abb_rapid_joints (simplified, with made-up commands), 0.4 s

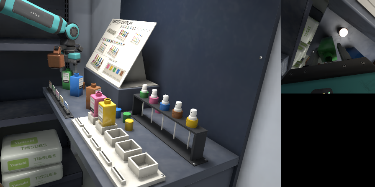R joints -47 3 106 0 71 161, 478 447 868, 0 0 -100, 91 -41 0, 58. Camera 650 -708 1165, 17 94 -31, 99 -15 9
MoveAbsJ [-47.0,2.9,106.2,0.0,70.6,160.9], v10, fine, tool0;
g_MoveTo 57.6;

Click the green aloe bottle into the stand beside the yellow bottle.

MoveAbsJ [-47.0,3.0,106.2,0.0,70.8,160.9], v10, fine, tool0;
g_MoveTo 33.6;
